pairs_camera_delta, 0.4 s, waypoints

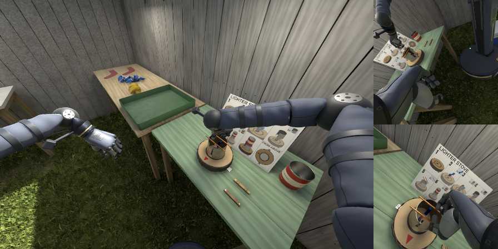R 154 64 638, -2 71 70, 71 -48 51, 6, tips 18 32 107, 18 62 108, 7 44 74, -10 40 66, -22 39 59. L -337 143 556, -3 75 66, -99 -11 8, 23, tips 15 -28 124, 21 -66 125, 4 -66 125, -12 -67 122, -27 -69 110. Base. Camera 650, 0 -76 -65

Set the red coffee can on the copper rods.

R: position x=+0 y=-5 z=-3 grip=+1 thumb thumb_x=+0 thumb_y=-1 thumb_z=+0 index index_x=+0 index_y=+0 index_z=+0 middle middle_x=+0 middle_y=+0 middle_z=+0 ring ring_x=+0 ring_y=+0 ring_z=+1 little little_x=+0 little_y=+0 little_z=+0 | L: position x=+0 y=+0 z=+0 grip=+1 thumb thumb_x=+0 thumb_y=+0 thumb_z=+0 index index_x=+0 index_y=+0 index_z=+0 middle middle_x=+0 middle_y=+0 middle_z=+0 ring ring_x=+0 ring_y=+0 ring_z=+0 little little_x=+0 little_y=+0 little_z=+0
